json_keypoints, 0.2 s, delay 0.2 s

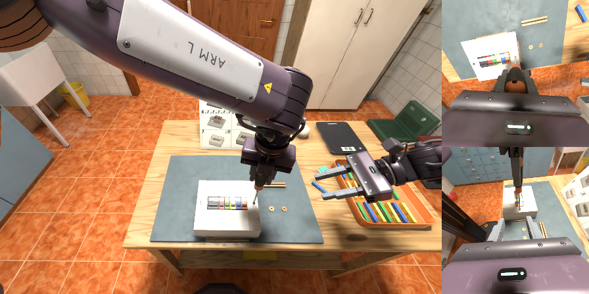R 380 -263 232, 1 86 -51, 100 -1 1, 46. L 399 -104 239, 0 -1 -100, -26 -97 0, 33. Base. Camera 133 -3 651, 67 1 -74, 1 -100 0
{"right": {"points": [378.4, -366.0, 293.6, 346.9, -262.4, 232.2, 413.2, -263.2, 232.6]}, "left": {"points": [398.6, -103.2, 358.9, 392.0, -129.1, 239.1, 405.8, -78.4, 238.8]}, "base": [0.0, 0.0, 0.000]}

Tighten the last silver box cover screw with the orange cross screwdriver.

{"right": {"points": [378.9, -365.9, 293.5, 347.3, -262.2, 232.1, 413.6, -263.0, 232.5]}, "left": {"points": [401.5, -100.9, 356.2, 391.7, -105.5, 236.3, 410.4, -97.1, 236.2]}}
